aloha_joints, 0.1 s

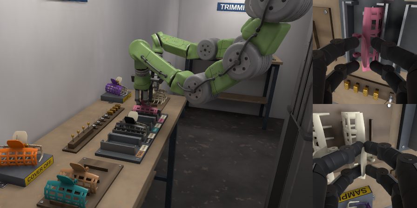R joints 25 12 56 30 149 134 18, 544 -331 943, 0 34 -94, -1 94 34, 0, tips 18 -7 146, 18 5 146, -18 6 146, -18 -7 146. L joints -28 21 17 74 153 126 80, 516 -120 946, 1 -34 -94, -3 94 -34, 14, tips 19 15 146, 18 -15 147, -18 -15 146, -18 15 147. Torso joints 786. Base. Camera 190 898 1333, 24 -90 -35, -96 -27 4
[-0.492, 0.363, 0.297, 1.287, 2.677, 2.191, 1.404, 0.11, 0.019, 0.015, 0.146, 0.018, -0.015, 0.147, -0.018, -0.015, 0.146, -0.018, 0.015, 0.147, 0.440, 0.202, 0.977, 0.526, 2.597, 2.338, 0.315, 0.00, 0.018, -0.007, 0.146, 0.018, 0.005, 0.146, -0.018, 0.006, 0.146, -0.018, -0.007, 0.146, 0.786, 0.000, 0.000, 0.000]

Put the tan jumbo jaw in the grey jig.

[-0.461, 0.327, 0.366, 1.329, 2.604, 2.322, 1.316, 0.12, 0.019, 0.015, 0.147, 0.018, -0.016, 0.147, -0.018, -0.015, 0.146, -0.018, 0.015, 0.146, 0.438, 0.188, 1.086, 0.498, 2.519, 2.454, 0.255, 0.00, 0.018, 0.007, 0.138, 0.018, -0.018, 0.133, -0.018, -0.018, 0.133, -0.018, 0.016, 0.133, 0.786, 0.000, 0.000, 0.000]
